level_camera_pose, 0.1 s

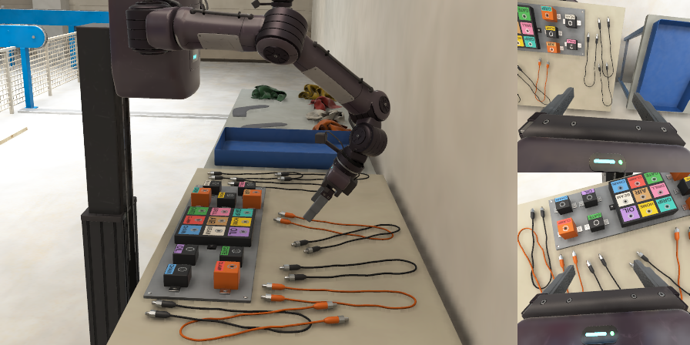R 140 507 1325, -54 83 13, 23 0 97, 110. L 77 216 2050, 0 100 0, 6 0 100, 110. Base. Camera 670, 1 31 95, 100 -2 0
R535627581446583513523500597110 L519554762500600500506500600110 B500500500

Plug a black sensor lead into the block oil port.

R534628580446583513523500597110 L519554763
